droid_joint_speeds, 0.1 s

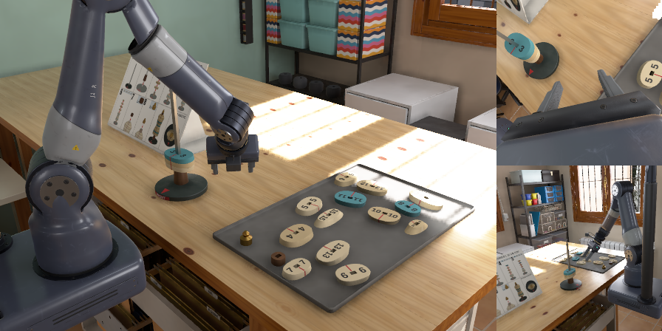R joints 24 26 113 58 48 -119, 449 -20 123, 39 51 -77, 80 -60 0, 70. Torso joints 589. Base. Camera -228 -888 647, 58 69 -43, 76 -65 -3

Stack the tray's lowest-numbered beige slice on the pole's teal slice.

[0.44, 0.05, 0.11, 0.61, -0.66, 0.18, 0.36, 0.000, 0.000, 0.000, 0.00]
